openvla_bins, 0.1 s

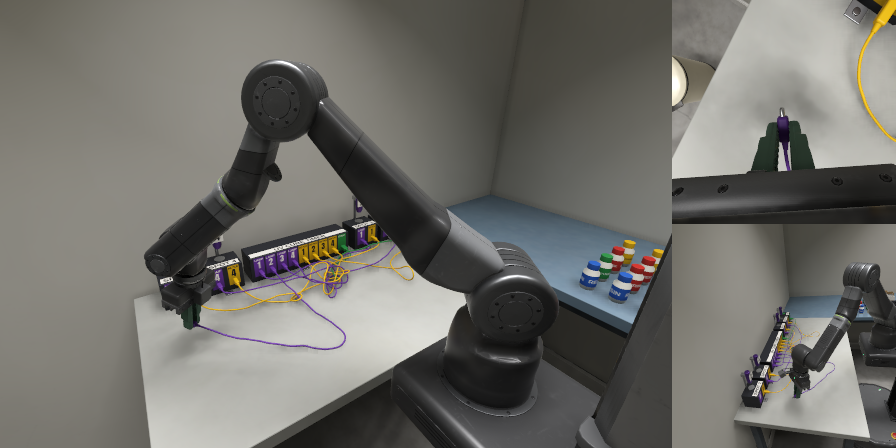R -334 224 772, -16 87 46, 37 -38 85, 11. Base. Camera 585, -2 -91 -40

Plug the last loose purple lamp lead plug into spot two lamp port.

119 124 137 128 147 137 0 128 128 128
